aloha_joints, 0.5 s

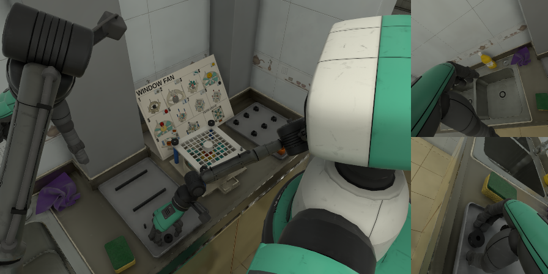R joints 29 33 -65 88 49 -38 -12, 408 -32 795, 0 1 -100, 54 84 1, 40, tips 14 19 124, 24 74 125, 7 74 125, -10 40 66, -21 39 60. L joints 95 44 -46 110 73 -115 53, 424 173 1387, 0 0 -100, -100 0 0, 96, tips 15 12 123, 21 -106 124, 4 -106 125, -13 -107 122, -28 -104 102. Torso joints 394. Base. Camera 59 356 1719, 35 -64 -69, -87 -49 1
[1.654, 0.776, -0.802, 1.922, 1.282, -2.007, 0.925, 1.00, 0.015, 0.012, 0.123, 0.021, -0.106, 0.124, 0.004, -0.106, 0.125, -0.013, -0.107, 0.122, -0.028, -0.104, 0.102, 0.506, 0.570, -1.128, 1.530, 0.853, -0.664, -0.208, 0.42, 0.014, 0.019, 0.124, 0.024, 0.074, 0.125, 0.007, 0.074, 0.125, -0.010, 0.040, 0.066, -0.021, 0.039, 0.060, 0.394, 0.000, 0.000, 0.000]

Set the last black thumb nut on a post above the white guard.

[1.654, 0.776, -0.803, 1.921, 1.282, -2.007, 0.925, 1.00, 0.015, 0.012, 0.123, 0.021, -0.106, 0.124, 0.004, -0.106, 0.125, -0.013, -0.107, 0.122, -0.028, -0.104, 0.102, 0.506, 0.570, -1.128, 1.526, 0.854, -0.660, -0.211, 0.31, 0.015, 0.024, 0.124, 0.024, 0.067, 0.125, 0.007, 0.068, 0.125, -0.010, 0.040, 0.066, -0.021, 0.039, 0.060, 0.394, 0.000, 0.000, 0.000]
